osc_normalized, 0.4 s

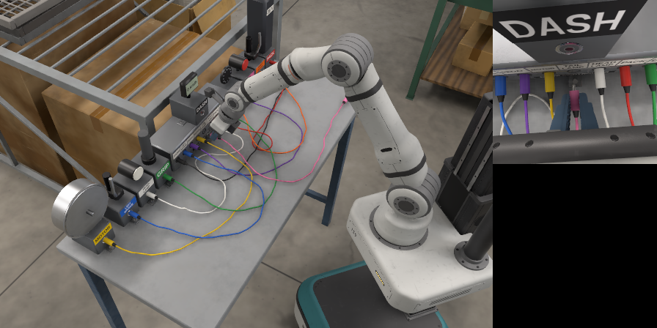R 470 -473 888, 28 -32 -91, -75 -67 0, 12. Base. Camera 711 588 1956, -21 -63 -75, -95 31 0

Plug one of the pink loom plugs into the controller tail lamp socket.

[0.073, -0.086, 0.000, 0.000, 0.000, 0.000, 0.99, 0.000, 0.000, 0.000]
